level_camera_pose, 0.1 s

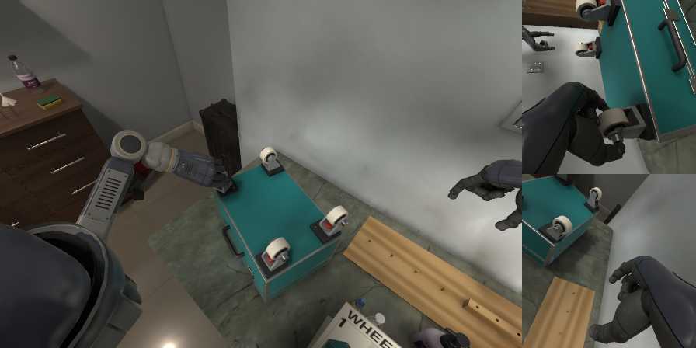R 426 379 257, 0 100 0, -58 0 81, 48, tips 15 4 124, 15 90 125, 6 44 74, -10 40 66, -21 39 59. L -126 492 443, 36 71 60, -86 0 51, 31, tips 15 -15 124, 15 -78 125, 6 -44 74, -10 -40 66, -21 -39 60. Base. Camera 740, 0 74 68, 100 0 0
R606595314500600500442500581048t500500500i500500500m500500500r500500500l500500500 L469623361536571560414500551031t500500500i500500500m500500500r500500500l500500500 B500500500

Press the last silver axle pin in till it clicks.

R607595314500600500442500581048r500500501 L468623361543571555421500562016t502489499i501509499
